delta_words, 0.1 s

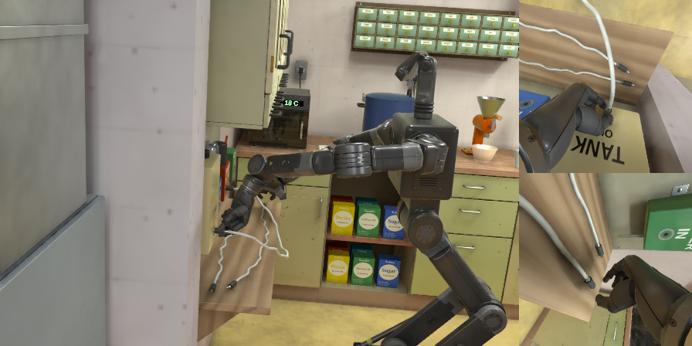R 76 746 2427, 10 73 67, -99 -1 15, 16, tips 15 25 125, 15 69 126, 7 43 74, -10 40 66, -21 39 60. L -75 619 1662, -71 43 -56, -16 -87 -46, 0, tips 17 -39 123, 15 -64 126, 7 -45 63, -10 -42 56, -22 -41 51. Base. Camera 794, 2 25 97, 100 -6 0

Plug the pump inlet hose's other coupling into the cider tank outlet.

R left 1 down 1 tipaway 0 close 1t500500499i500500500m500500500r500500500l500500500 L left 12 up 4 near 2 tipleft 1 close 1t502474488i506533485m500500500r500501500l500500500 B500500500
